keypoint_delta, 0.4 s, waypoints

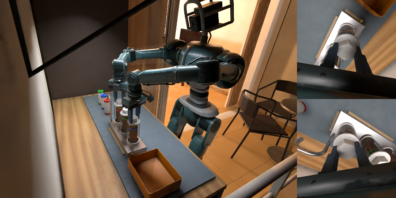R -137 464 896, 0 100 1, 95 0 -32, 35. L -40 464 721, 1 100 0, -68 1 -74, 35. Base. Camera 671, 3 44 90, 100 -7 0

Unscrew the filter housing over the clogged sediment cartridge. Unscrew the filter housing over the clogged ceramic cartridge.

R499500499538501470467500526 L500500501540499519460500477 B500500500
